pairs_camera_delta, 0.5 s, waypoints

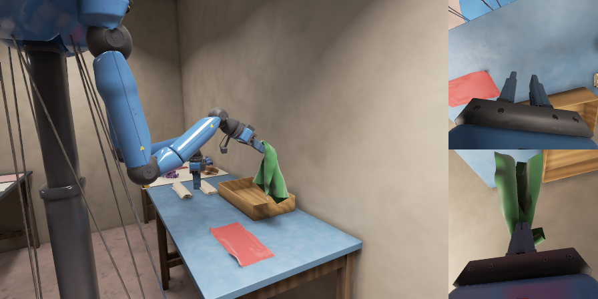R 149 -3 999, 77 51 39, -37 -14 92, 2. L -132 177 1231, 4 98 17, 6 -17 98, 29. Base. Camera 541, -4 -98 -17

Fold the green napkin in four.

R: position x=-59 y=-62 z=+4 rotation rx=+4.3 ry=+1.8 rz=-11.0 grip=+1 | base forward=+0 left=+0 turn_left=+0.0
